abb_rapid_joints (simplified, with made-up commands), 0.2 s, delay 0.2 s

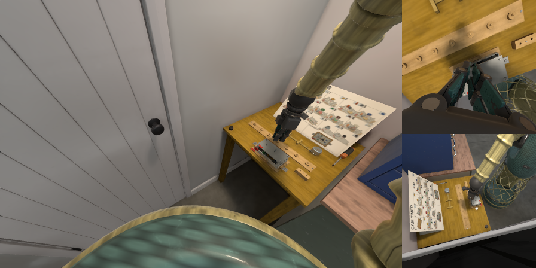R joints 147 -2 -10 116 9 -32 73, 661 -299 910, 0 -3 -100, -100 -3 0, 8. Torso joints 564. Camera 130 14 1414, 69 12 -72, 17 -98 0
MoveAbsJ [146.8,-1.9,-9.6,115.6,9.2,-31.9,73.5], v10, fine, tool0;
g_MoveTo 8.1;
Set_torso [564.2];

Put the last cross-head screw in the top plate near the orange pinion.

MoveAbsJ [143.4,-1.2,-6.5,112.3,6.3,-31.2,68.3], v80, fine, tool0;
g_MoveTo 6.4;
